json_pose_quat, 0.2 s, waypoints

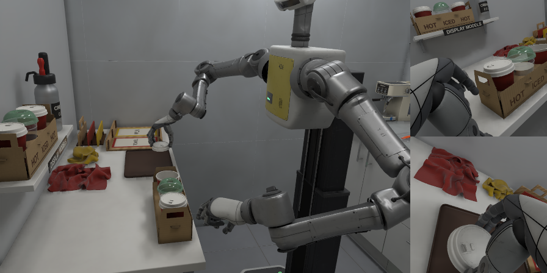R 542 -298 994, 0 -1 -100, 92 -39 0, 70, tips 12 10 134, 25 95 136, 7 97 135, -11 93 131. L 429 321 963, 18 -50 -85, -87 33 -37, 47, tips 12 -8 134, 16 -94 136, 6 -47 81, -11 -36 72. Base. Camera 622 1126 1505, -19 -93 -31, -98 19 2
{"right": {"position": [0.542, -0.298, 0.994], "rotation": [0.003, 0.833, 0.553, 0.000], "gripper": 0.070, "thumb": [0.012, 0.010, 0.134], "index": [0.025, 0.095, 0.136], "middle": [0.007, 0.097, 0.135], "ring": [-0.011, 0.093, 0.131]}, "left": {"position": [0.429, 0.321, 0.963], "rotation": [0.062, 0.515, -0.812, 0.267], "gripper": 0.047, "thumb": [0.012, -0.008, 0.134], "index": [0.016, -0.094, 0.136], "middle": [0.006, -0.047, 0.081], "ring": [-0.011, -0.036, 0.072]}, "base": [0.000, 0.000, 0.000]}

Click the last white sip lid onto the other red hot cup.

{"right": {"position": [0.540, -0.245, 1.008], "rotation": [-0.001, 0.811, 0.585, 0.002], "gripper": 0.054, "thumb": [0.010, 0.026, 0.132], "index": [0.024, 0.086, 0.136], "middle": [0.007, 0.091, 0.134]}, "left": {"rotation": [0.062, 0.515, -0.812, 0.268], "thumb": [0.011, -0.008, 0.134], "index": [0.016, -0.094, 0.135]}, "base": [0.000, 0.001, 0.000]}
